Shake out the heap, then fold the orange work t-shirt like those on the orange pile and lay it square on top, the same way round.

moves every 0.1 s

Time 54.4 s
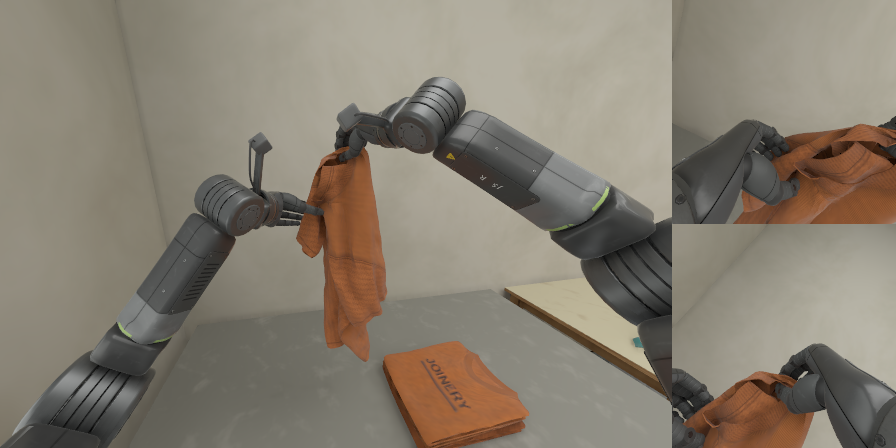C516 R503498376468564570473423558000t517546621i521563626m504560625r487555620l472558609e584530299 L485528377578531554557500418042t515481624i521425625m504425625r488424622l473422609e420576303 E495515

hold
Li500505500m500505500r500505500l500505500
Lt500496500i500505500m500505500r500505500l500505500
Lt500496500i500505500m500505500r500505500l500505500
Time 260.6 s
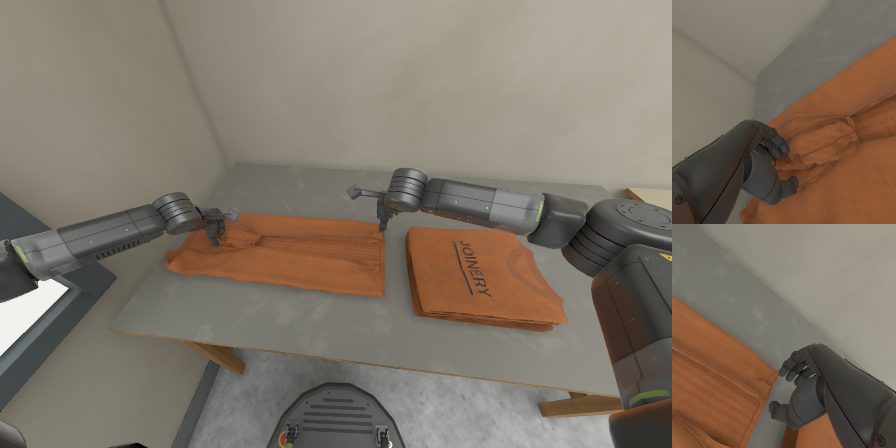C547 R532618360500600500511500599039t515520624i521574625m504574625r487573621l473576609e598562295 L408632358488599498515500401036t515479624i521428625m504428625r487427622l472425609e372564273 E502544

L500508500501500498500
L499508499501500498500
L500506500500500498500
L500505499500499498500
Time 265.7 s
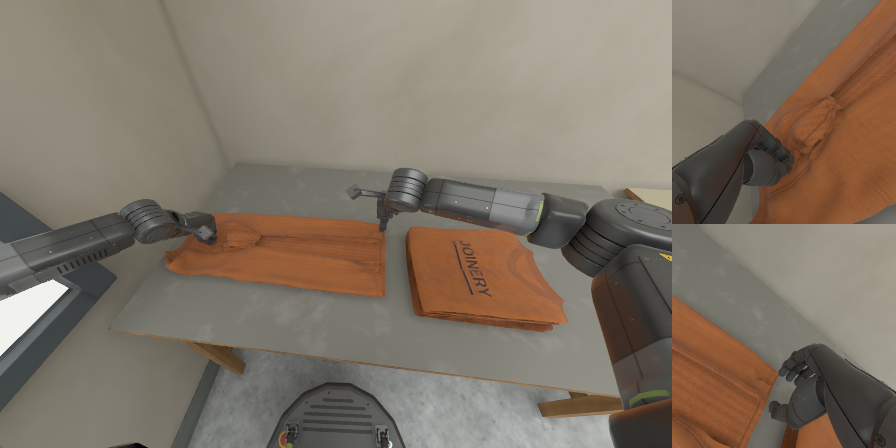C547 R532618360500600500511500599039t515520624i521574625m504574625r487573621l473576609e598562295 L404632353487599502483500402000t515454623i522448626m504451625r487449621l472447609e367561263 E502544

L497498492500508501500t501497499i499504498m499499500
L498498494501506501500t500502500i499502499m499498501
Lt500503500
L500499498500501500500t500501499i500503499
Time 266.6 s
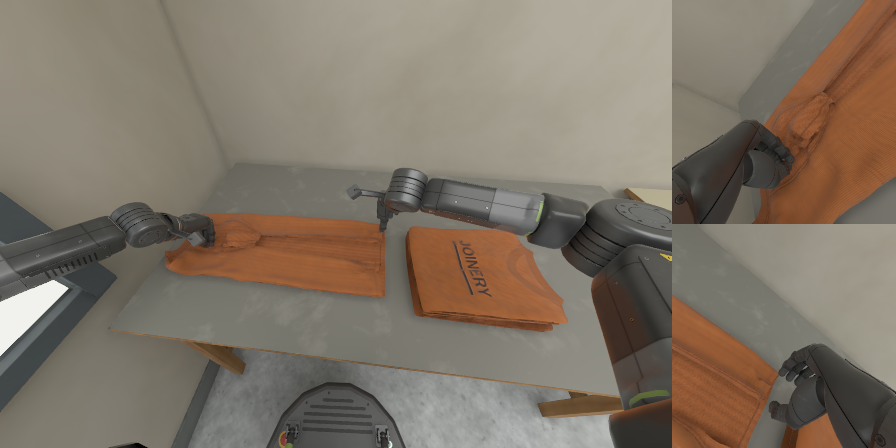C547 R532618360500600500511500599039t515520624i521574625m504574625r487573621l473576609e598562295 L403632351487599504476501403000t514455623i522447626m503450625r487449621l472447609e366561260 E502544

L508495498506495498500t500525502i501478501m499478502r500477501l499481501
L510494498507494497500t500528501i500474500m500475500l500479500
L510495499508493497500i499482498m501481499r501489499
L510497500509493498500t500510499r500491499l501490499
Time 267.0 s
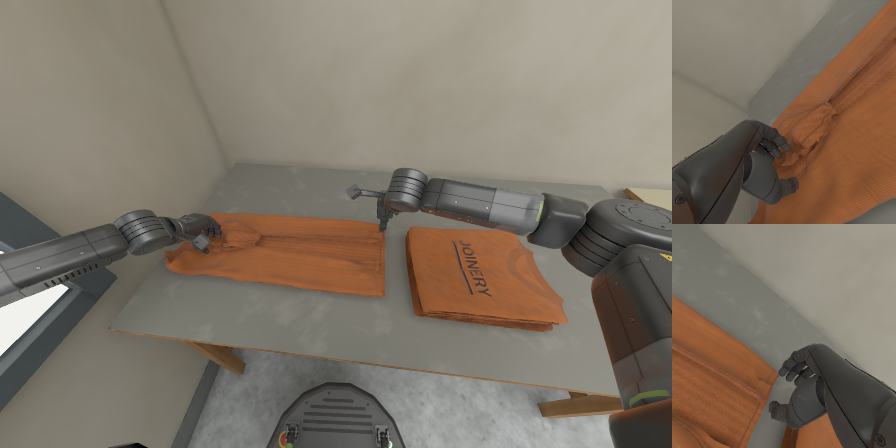C547 R532618360500600500511500599039t515520624i521574625m504574625r487573621l473576609e598562296 L406630351490599513484511402044t514483625i523423627m503424626r487427622l471425610e365561258 E502544

L510498500509493498500i499498499m501497499r500494499l501494499
L510498500509493497500
L509499500509493497500t501500500
L509501500509493498500t501499501i499501500
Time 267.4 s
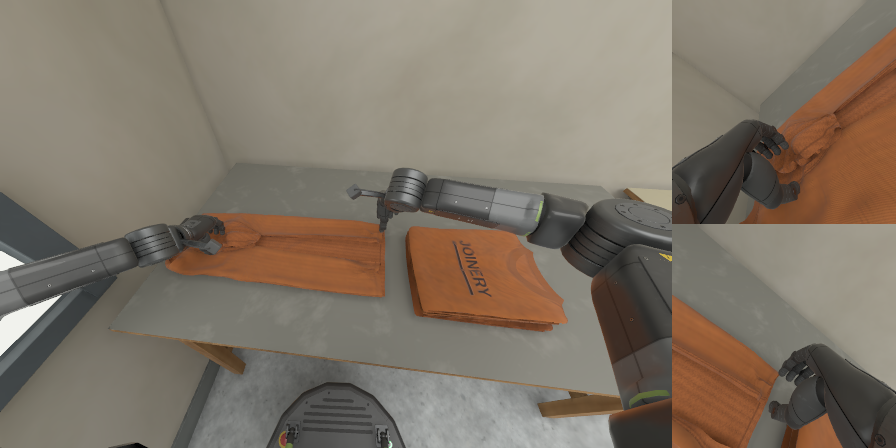C547 R532618360500600500511500599039t515520624i521574625m504574625r487573621l473576609e598562296 L410630352492597524494524403050t514486624i522421626m504421625r487421621l472419609e366564258 E502544

L509502501509493499500
L509503502509493499500e504507507
L507503502507494498500
L506502501506496499500
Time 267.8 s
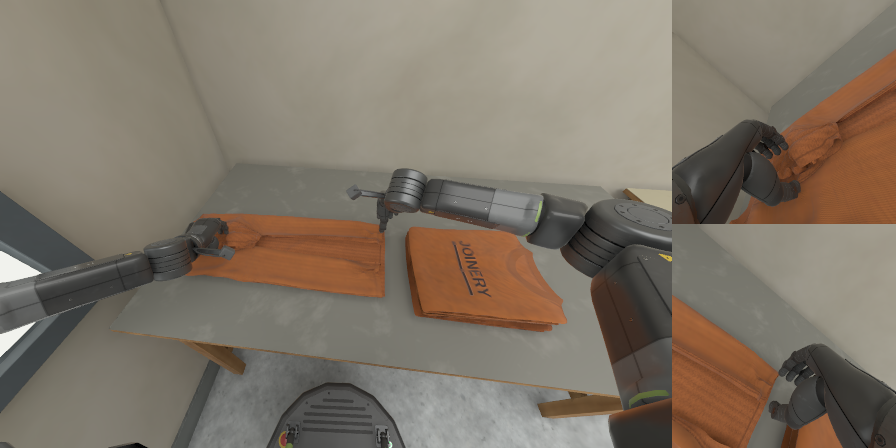C547 R532618360500600500511500599039t515520624i521574625m504574625r487573621l473576609e598562296 L413632354491593535504535406048t515485625i521422626m504421625r487421621l472419609e367567260 E502544

hold
hold
hold
L501501499
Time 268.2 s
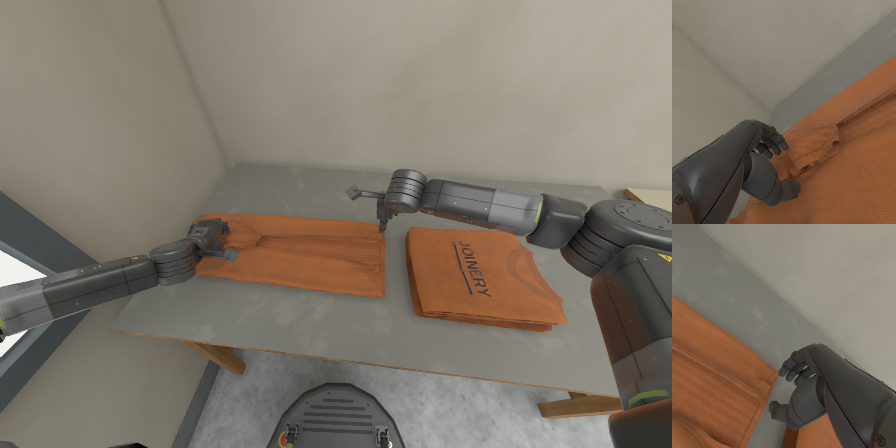C547 R532618360500600500511500599039t515520624i521574625m504574625r487573621l473576609e598562296 L414632354491592537506538407048t515485625i521422626m504421625r487421621l472419609e367568261 E502544

L501503499
L501506500
L501507502
L501507504
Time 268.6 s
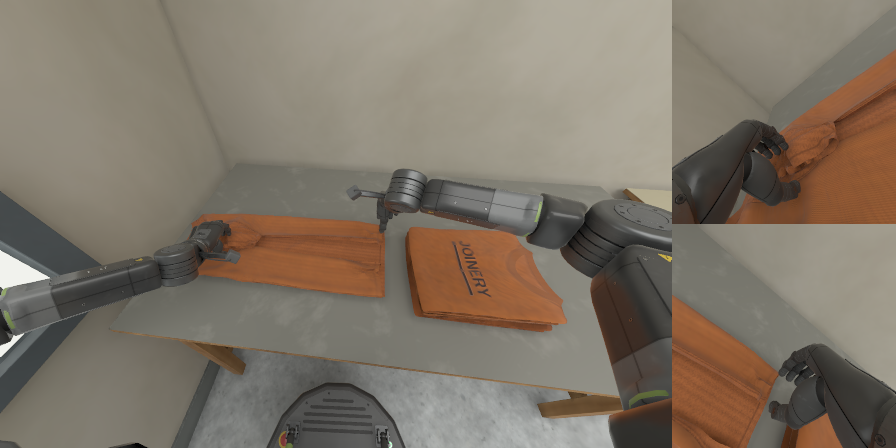C547 R532618360500600500511500599039t515520624i521574625m504574625r487573621l473576609e598562296 L414635355491592537506537407048t515485625i521422626m504421625r487421621l472419609e368569261 E502544

L501504506
L501501506
L501499505
hold
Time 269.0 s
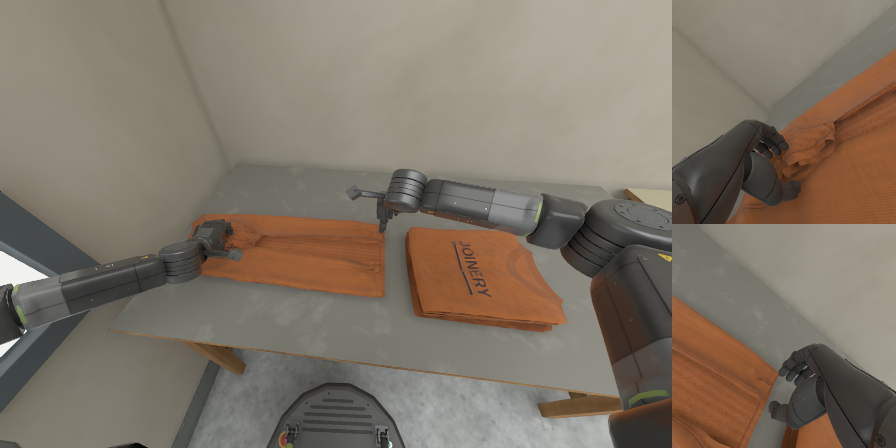C547 R532618360500600500511500599039t515520624i521574625m504574625r487573621l473576609e598562296 L414636357491592537506537407048t515485625i521422626m504421625r487421621l472419609e369571263 E502544

L500498501
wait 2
L501499499
hold
Lt500495500i500506500m500505500r500505500l500506500
hold
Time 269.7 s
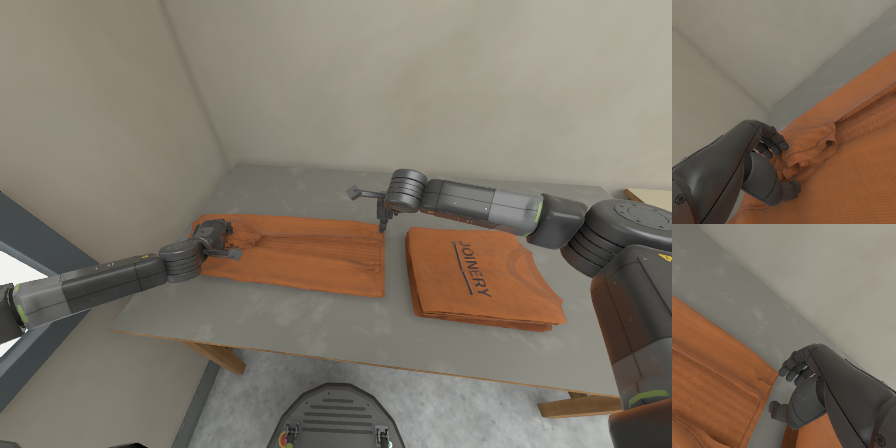C547 R532618360500600500511500599039t515520624i521574625m504574625r487573621l473576609e598562296 L414636358491592537506537407047t515484625i521423626m504422625r487422621l472420609e369571263 E502544

Lt500495500i500506500m500505500r500505500
Lt500495500i500506500m500505500r500505500l500505500
Lt500495500i500506500m500505500r500505500l500505500
Lt500495500i500506500m500505500r500505500l500505500
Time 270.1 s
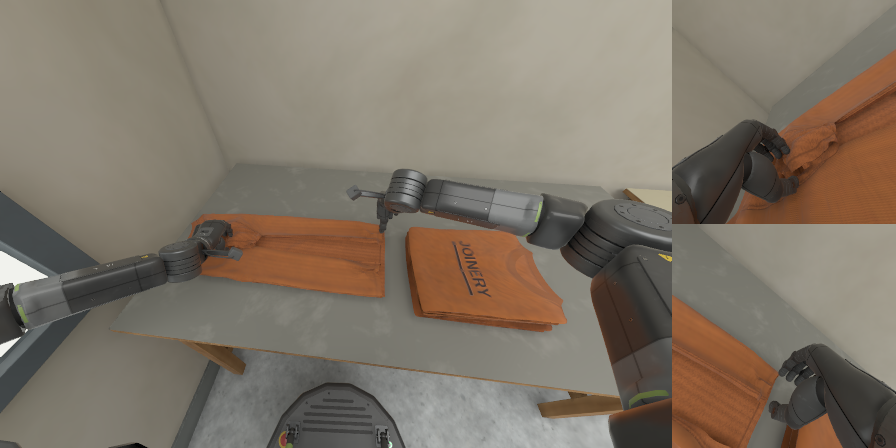C547 R532618360500600500511500599039t515520624i521574625m504574625r487573621l473576609e598562296 L414636358491592537506537407033t515477625i521431626m504429625r487429621l472428609e369571263 E502544

Lt500495500i500506500m500505500r500505500l500505500
Lt500495500i500506500m500505500r500505500l500505500
Lt500494500i500507500m500505500r500505500l500505500
Lt500494500i500507500m500505500r500505500l501505500
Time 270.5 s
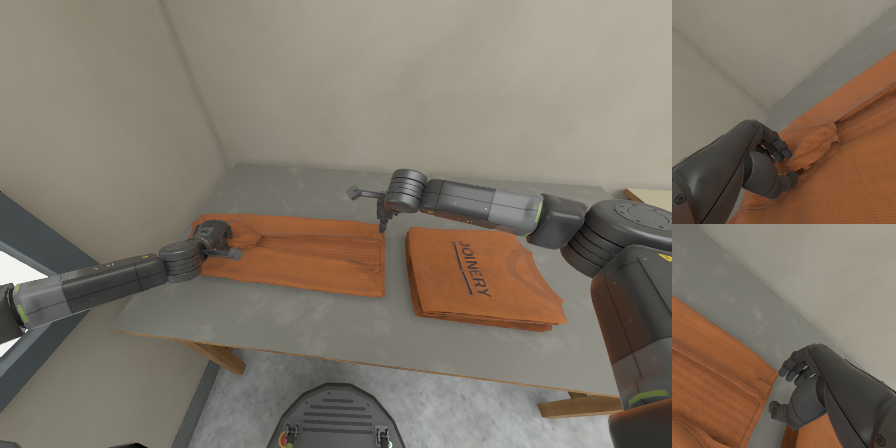C547 R532618360500600500511500599039t515520624i521574625m504574625r487573621l473576609e598562296 L414636357491592537506537407020t515472625i521438626m504435625r487435621l472434609e369571263 E502544

Lt500495500i500507500m500505500r500505500l501505500
Lt500494500i500507500m500505500r500505500l500505500
Lt500494500i500507500m500505500r500505500l500505500
Lt500494500i500508499m500505500r500505500l500505500
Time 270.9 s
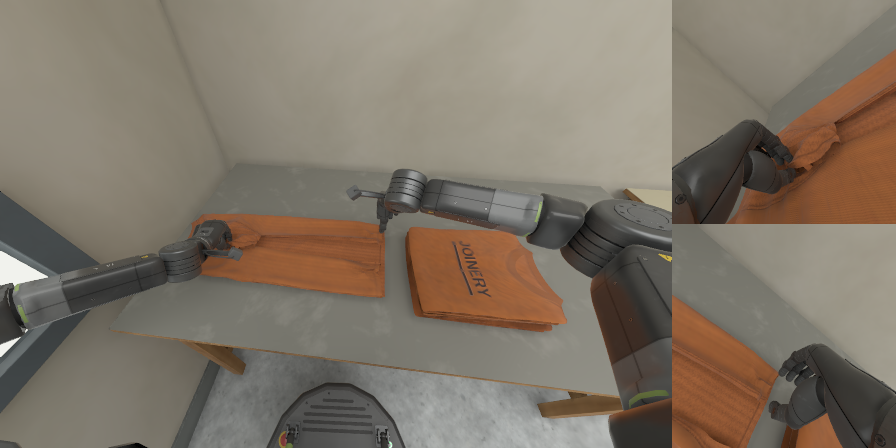C547 R532618360500600500511500599039t515520624i521574625m504574625r487573621l473576609e598562296 L414636358491592537506537407007t515465625i521446626m504441625r487441621l472440609e369571263 E502544

Lt500494499i500508498m500506500r500505500l500505500
Lt500493499m500506500r500505500l500505500
Lt500493499i500503499m500506500r500505500l500505500
Lt500496499m500506500r500505500l500505500
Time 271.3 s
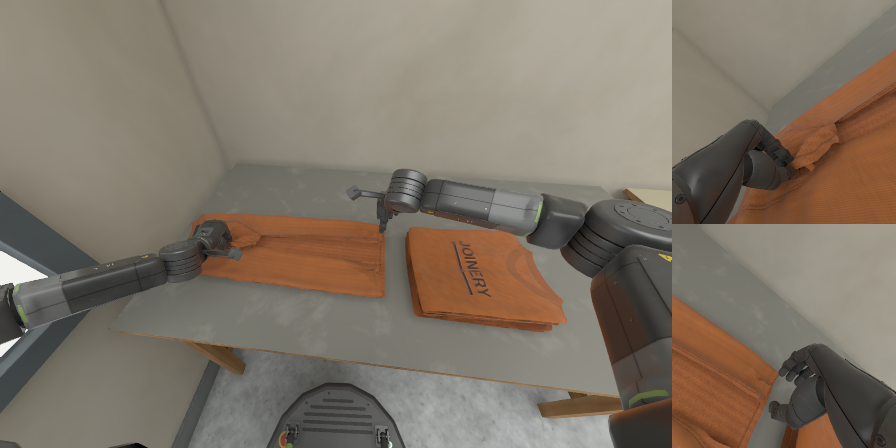C547 R532618360500600500511500599039t515520624i521574625m504574625r487573621l473576609e598562296 L414636358491592537506537407000t514463626i522448626m504448626r487447622l472446609e369571263 E502544

Lt501495499i499504499m500501500r500506500l500505500
Lt502484494i499510496m501503498
Lt503472489i498515493m501505496
Lt505466484i497520491m501507496
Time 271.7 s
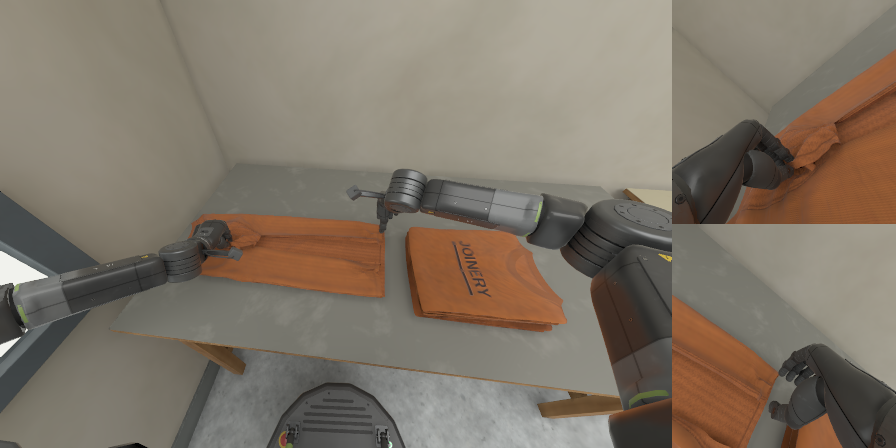C547 R532618360500600500511500599039t515520624i521574625m504574625r487573621l473576609e598562296 L414636358491592537506537407000t513460624i522448626m504452624r487452622l472451609e369571263 E502544

Lt505468485
L501499500
hold
L501498501
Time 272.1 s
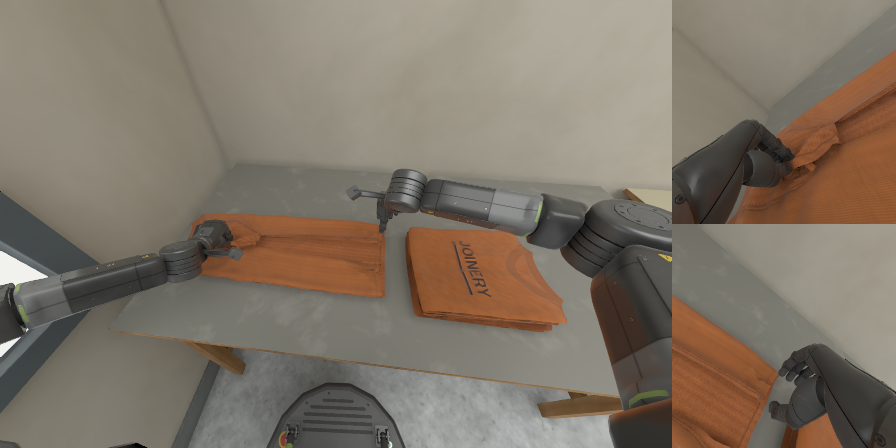C547 R532618360500600500511500599039t515520624i521574625m504574625r487573621l473576609e598562296 L414636358491592537506537407000t513456624i524448626m504451625r487453622l472451609e369571264 E502544

hold
hold
L501499500
hold
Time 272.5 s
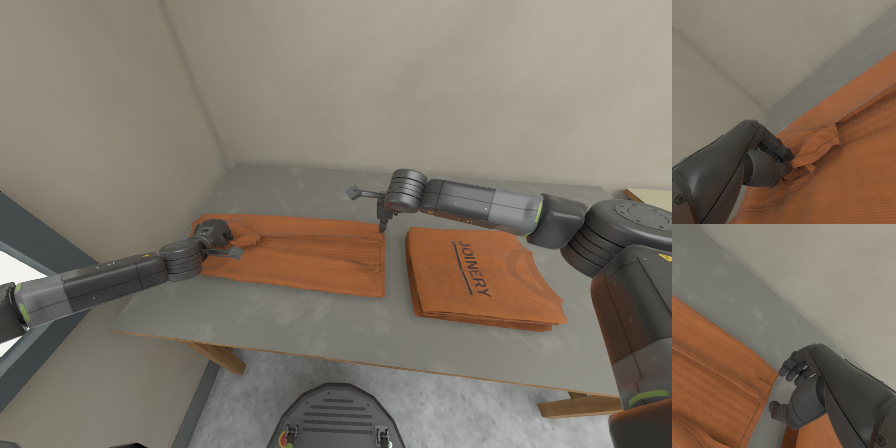C547 R532618360500600500511500599039t515520624i521574625m504574625r487573621l473576609e598562296 L414636358491592537506537407000t513456624i524448626m504451625r487453622l472451609e369571264 E502544

hold
L501498500
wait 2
L501499500
hold
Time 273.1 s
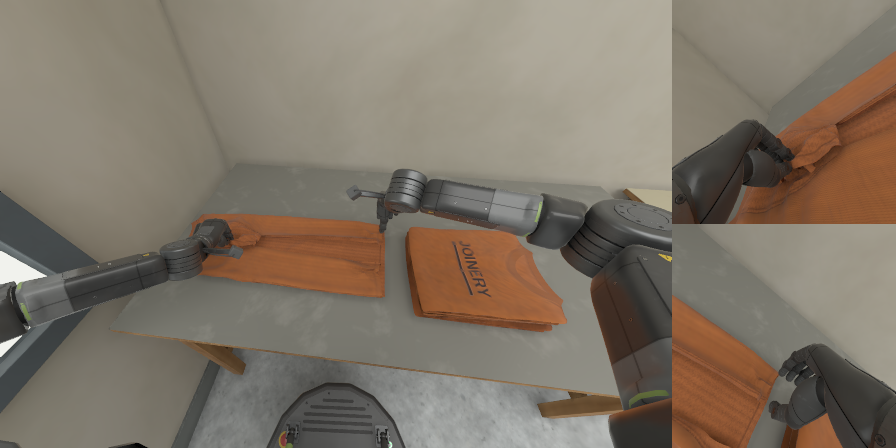C547 R532618360500600500511500599039t515520624i521574625m504574625r487573621l473576609e598562296 L414636359491592537506537407000t513456624i524448626m504451625r487453622l472451609e369571264 E502544

hold
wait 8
L500496499
L500492499499501500500
L500488498497503500500
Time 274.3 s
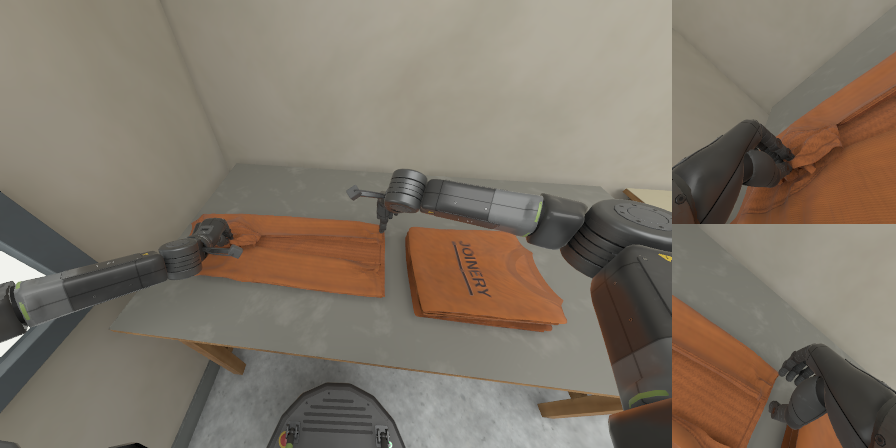C547 R532618360500600500511500599039t515520624i521574625m504574625r487573621l473576609e598562296 L414635359491593536505537407000t513456624i524448626m504451625r487453622l472451609e369570264 E502544

L499487496496504500500
L498488494495505500500
L497490492495507500500
L497494490494508500500
